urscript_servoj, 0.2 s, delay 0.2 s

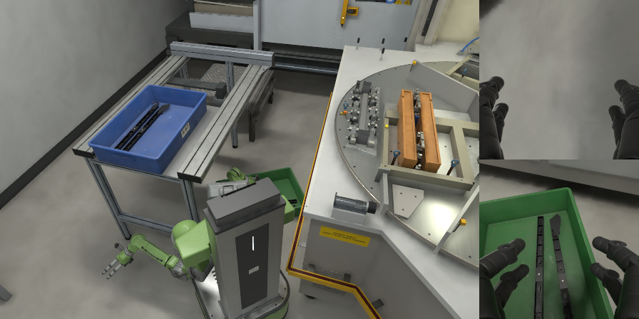R joints 5 13 31 69 17 -158 -116, 490 -414 270, -26 -68 -68, -92 38 -4, 79, tips 18 -48 147, 18 48 146, -18 48 147, -18 -48 147. L joints 35 -13 47 72 119 91 -117, 416 596 202, 6 70 -71, 60 -59 -54, 126, tips 18 74 147, 18 -74 147, -18 -74 147, -18 74 147. Torso joints 28. Camera -792 308 1918, 67 -30 -68, -44 -90 -4
servoj([0.0955, 0.2282, 0.5445, 1.2068, 0.2981, -2.7603, -2.0279]) # right
rq_move(95) # right
set_thumb([0.018, -0.048, 0.147]) # right
set_index([0.018, 0.048, 0.146]) # right
set_middle([-0.018, 0.048, 0.147]) # right
set_ring([-0.018, -0.048, 0.147]) # right
servoj([0.6072, -0.2266, 0.8237, 1.2526, 2.0801, 1.5851, -2.0415]) # left
rq_move(0) # left
set_thumb([0.018, 0.074, 0.147]) # left
set_index([0.018, -0.074, 0.147]) # left
set_middle([-0.018, -0.074, 0.147]) # left
set_ring([-0.018, 0.074, 0.147]) # left
set_torso([0.028])

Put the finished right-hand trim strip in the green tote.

halt
